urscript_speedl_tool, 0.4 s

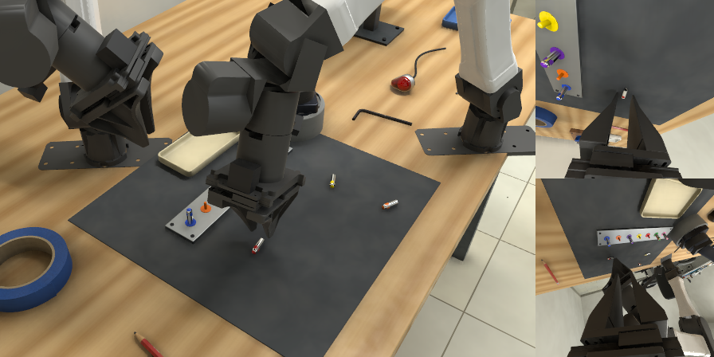R -148 390 517, 65 76 4, 19 -22 96, 18. L -2 502 471, -16 94 -30, 89 0 -46, 22. Camera 530, 1 67 75, 100 -1 0

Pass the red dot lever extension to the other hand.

speedl(in_tool([0.000, 0.000, 0.000, -0.01, 0.00, 0.00]), a=5) # right
rq_move(192) # right
speedl(in_tool([0.000, 0.001, 0.010, 0.00, -0.02, 0.00]), a=5) # left
rq_move(181) # left
